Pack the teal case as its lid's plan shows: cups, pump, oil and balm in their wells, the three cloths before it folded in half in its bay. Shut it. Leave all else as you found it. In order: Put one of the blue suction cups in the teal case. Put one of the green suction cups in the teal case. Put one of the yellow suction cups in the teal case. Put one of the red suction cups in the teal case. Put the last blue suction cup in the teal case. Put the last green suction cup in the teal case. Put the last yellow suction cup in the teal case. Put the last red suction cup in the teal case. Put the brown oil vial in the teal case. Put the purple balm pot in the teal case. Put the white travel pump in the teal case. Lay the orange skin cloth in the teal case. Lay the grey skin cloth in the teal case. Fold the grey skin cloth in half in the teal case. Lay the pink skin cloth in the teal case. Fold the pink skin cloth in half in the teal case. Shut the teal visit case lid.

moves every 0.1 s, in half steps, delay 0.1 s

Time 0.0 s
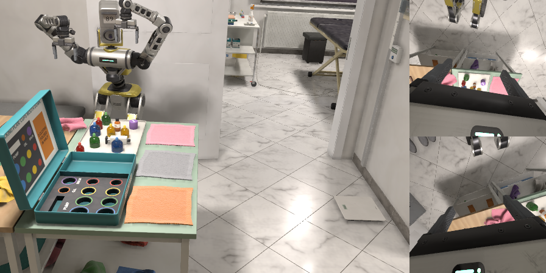C526 R304670839500600500599500487110e258629892 L392642848500600500599500487110e444622884

hold
E510503
E534510
E567520
E599529
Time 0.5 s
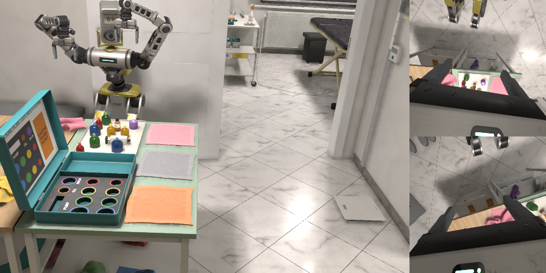C526 R304670839500600500599500487110e258629892 L392642848500600500599500487110e444622884

E622536
E631539
E624537
E602530
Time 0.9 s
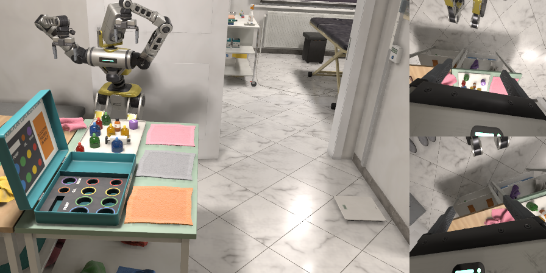C526 R304670839500600500599500487110e258629892 L392642848500600500599500487110e444622884

E567520
hold
hold
hold
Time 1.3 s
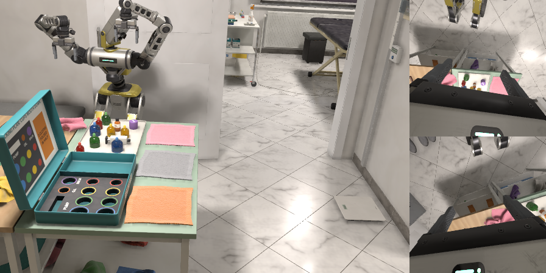C526 R304670839500600500599500487110e258629892 L392642848500600500599500487110e444622884

hold
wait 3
B500500502
B500500507
B500500514
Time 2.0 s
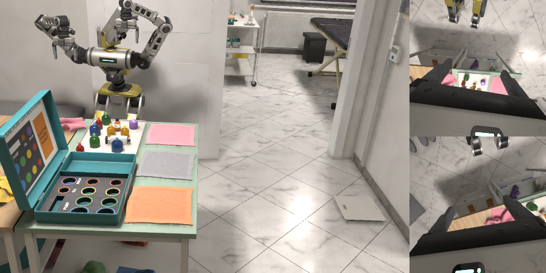C526 R305670838500600500599500488110e258629891 L393642848500600500599500488110e445622885

B500500522
B500500529
R502500499 B500500535
B500500540
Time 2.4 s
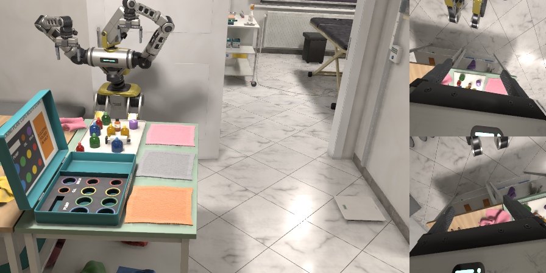C526 R312670834500600500600500496110e261629883 L399642852500600500600500496110e448622893

B500500546
L503500501 B500500552
B500500558
B500500563
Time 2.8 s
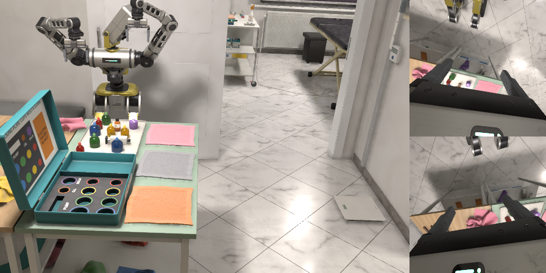C526 R327670828500600500599500512110e269629869 L410642859500600500599500512110e452622907

B500500567
B500500571
R502500500 B500500574
B500500577
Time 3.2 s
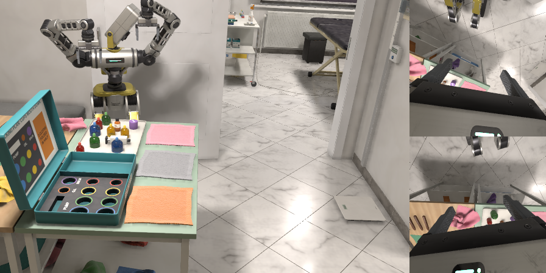C526 R349670824500600500594500533110e283629851 L423642873500600500595500533110e453622928

B500500579
B500500581
B500500583
B500500584
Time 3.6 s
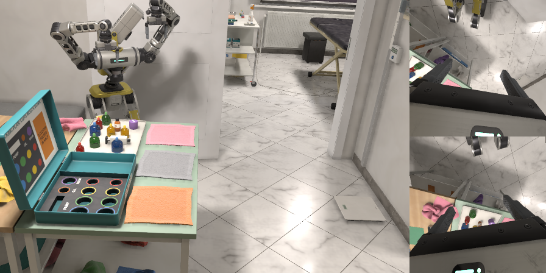C526 R374670826500600500584500555110e304629836 L434642891500600500584500555110e450622952

B500500584
B500500583
B500500582
B500500581
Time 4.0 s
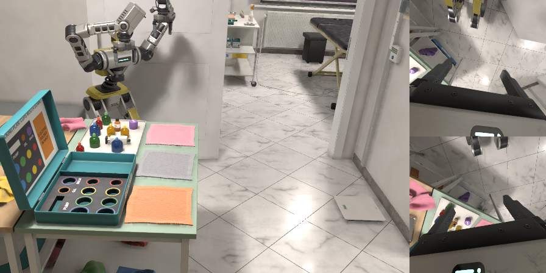C526 R398670833500600500567500574110e328629825 L440642912500600500567500574110e440622975

B500500579
B500500577
B500500573
B500500569
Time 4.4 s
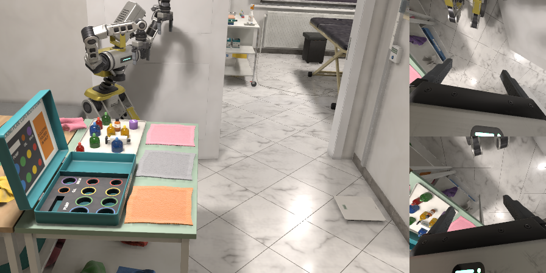C526 R419670846500600500548500588110e352629822 L441642932500600500548500588110e426622993

B500500565
B500500561
R499500499 B500500556
B500500551
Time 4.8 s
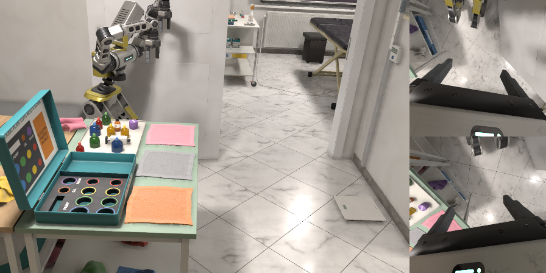C526 R432670859500600500530500595110e372629823 L438642948500600500530500595110e412622999

B500500545
B500500538
B500500532
B500500526
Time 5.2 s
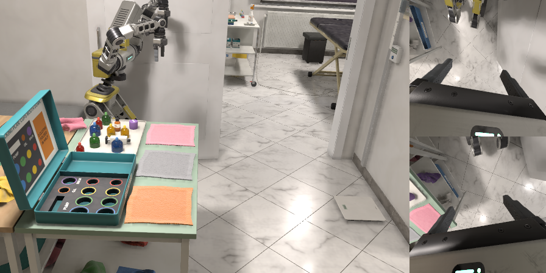C526 R440670869500600500518500598110e384629825 L435642957500600500519500598110e402622999

L501500497 B500500519
R499500498 B500500512
B500500506
B503500502
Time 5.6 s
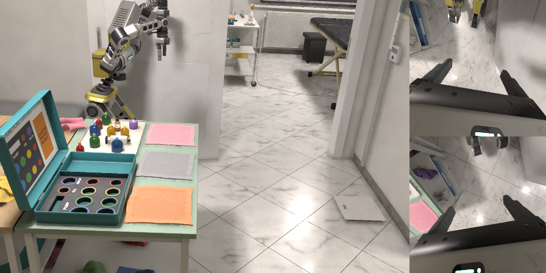C526 R442670872500600500514500599110e388629826 L434642960500600500515500599110e398622999

B508500500
B516500499
B523500499
B530500500
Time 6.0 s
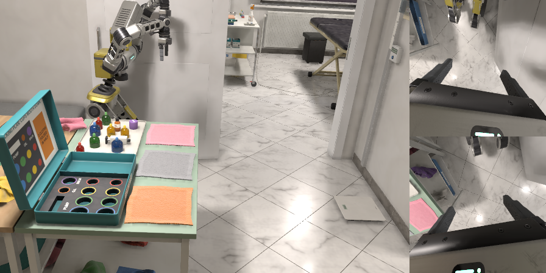C526 R448669871500600500514500599110e394629825 L440642959500600500515500599110e404622999

B536500500
B542500500
B547500500
B553500500
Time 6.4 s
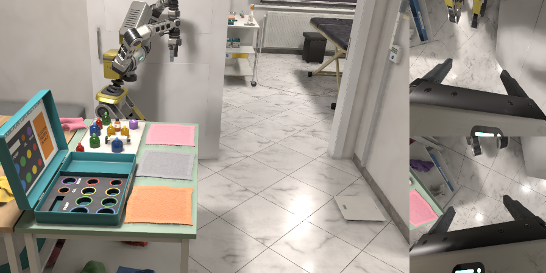C526 R466669868500600500514500599110e412629823 L457642957500600500515500599110e422622999

B557500500
B561500500
B564500499
B568500499
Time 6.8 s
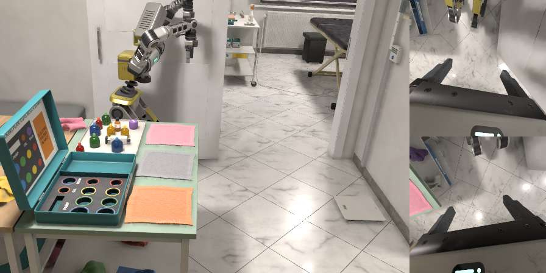C526 R492669864500600500515500599110e438629819 L484642953500600500515500599110e448622999

B570500500
B571500500
B571500500
B571500500
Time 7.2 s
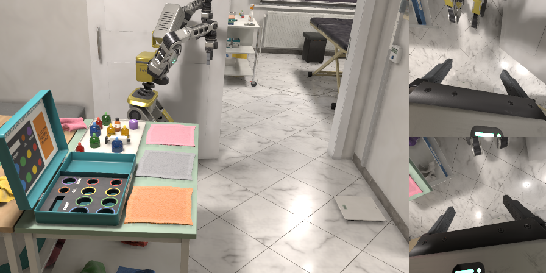C526 R523670860500600500515500599110e468629814 L515642948500600500515500599110e479622999

B571500499
B570500499
B567500500
B564500500
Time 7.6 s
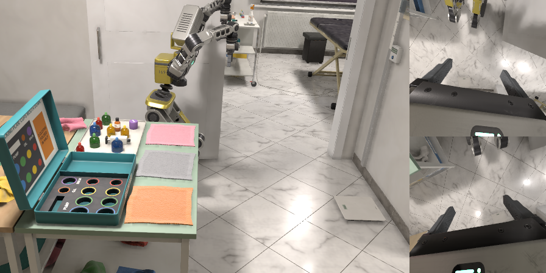C526 R553670855500600500515500599110e499629810 L545642944500600500515500599110e510622996

B561500500
B557500500
B552500500
B547500499
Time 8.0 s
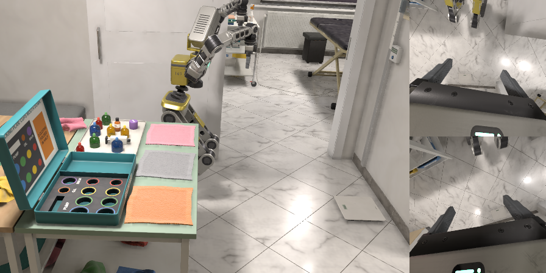C526 R578670852500600500515500599110e524629806 L570642940500600500515500599110e535622993

B541500499
B535500500
B529500500
B523500500
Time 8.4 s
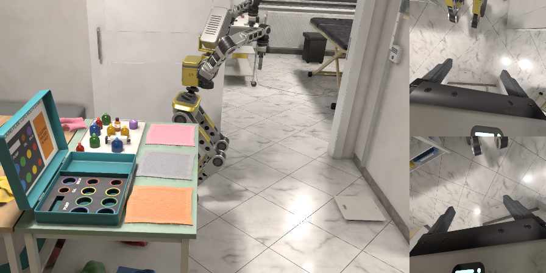C526 R594670849500600500515500599110e539629804 L586642938500600500515500599110e551622990

B516500500
B508500500
B503500499
B504500496
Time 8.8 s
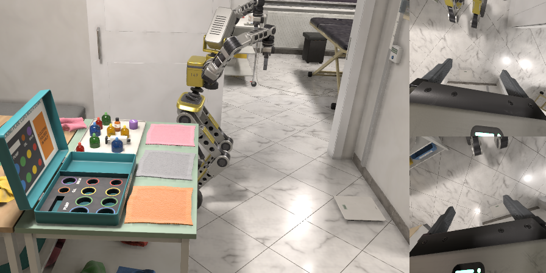C526 R598670848500600500515500599110e544629803 L591642937500600500515500599110e555622989

B509500492
B514500487
B519499482
B524499477
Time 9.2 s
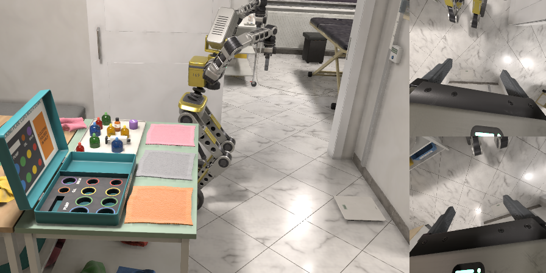C526 R601670845500600500518500598110e545629802 L596642934500600500518500598110e560622988

B529499472
B534499468
R499500498 B538499464
B542499460
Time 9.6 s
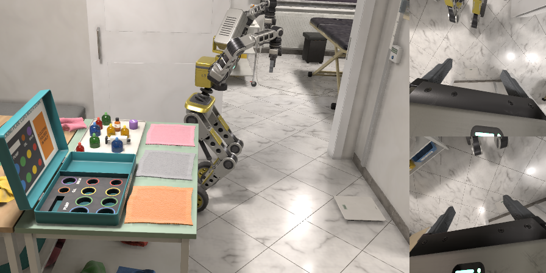C526 R610669833500600500528500596110e550629795 L614642922500600500528500596110e586622979

B546498456
B550498452
L500500497 B553498449
B556497446
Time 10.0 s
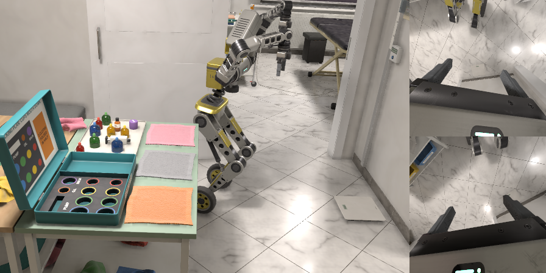C526 R620669815500600500541500591110e555629786 L637642902500600500542500591110e617622963

B560497443
B563496440
B565496438
B567496436
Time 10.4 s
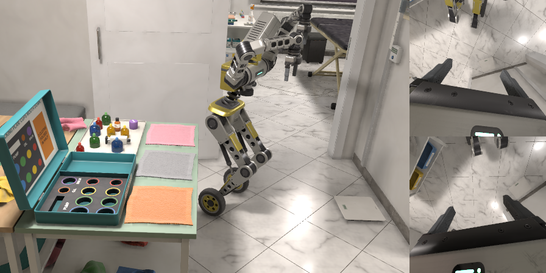C526 R628669794500600500555500583110e559629777 L658642877500600500555500583110e644622944

B569496433
L501500498 B571496432
B572495431
B573495430
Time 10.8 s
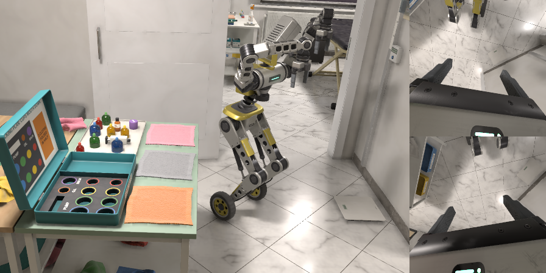C526 R633669761500600500573500568110e563629759 L682642835500600500573500568110e687622899

B573495429
B574495429
B574495429
B573495429
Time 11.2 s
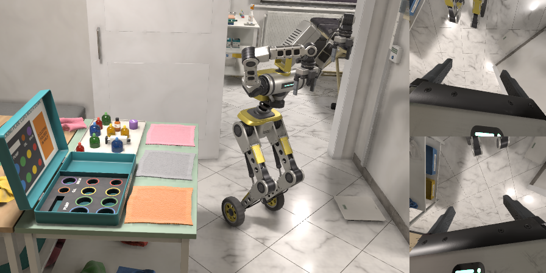C526 R631669730500600500586500551110e562629744 L695642792500600500586500551110e714622853

B572495430
B572496431
B571496433
B569496434
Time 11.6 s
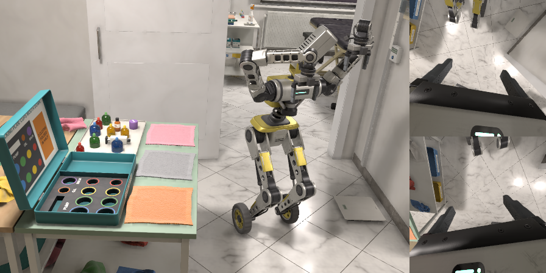C526 R623670701500600500595500532110e558629729 L699642748500600500595500531110e729622803

B566496436
B564496438
B561497441
B559497444
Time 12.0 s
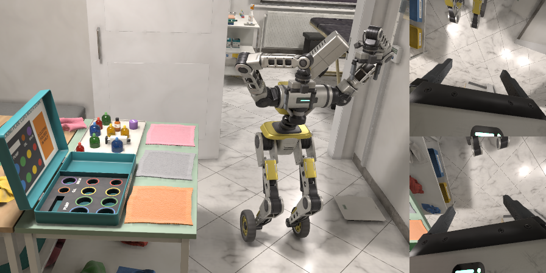C526 R611670677500600500599500513110e552629717 L694642708500600500599500513110e734622757

B555497447
B552497450
B548498454
B544499458
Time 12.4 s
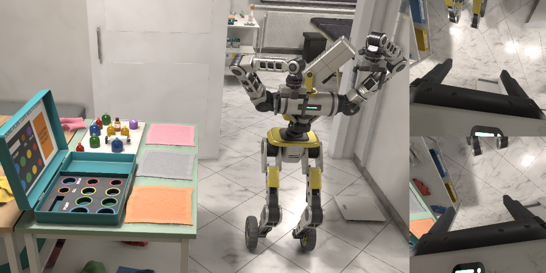C526 R597670659500600500600500498110e545629708 L684642678500600500600500497110e732622719

B540499461
L501500502 B536499465
R500500500 B532499470
B527499474
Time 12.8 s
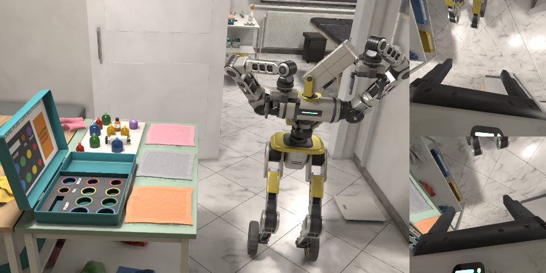C526 R586670648500600500599500487110e540629702 L675642657500600500599500487110e727622694

B522500479
B517500483
R503500501 B513500488
L501500502 B508500493
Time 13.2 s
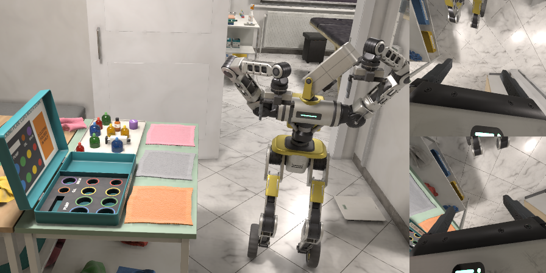C526 R581670643500600500598500482110e537629699 L669642647500600500598500481110e723622681

B503500497
B501500496
B503500490
B506500482
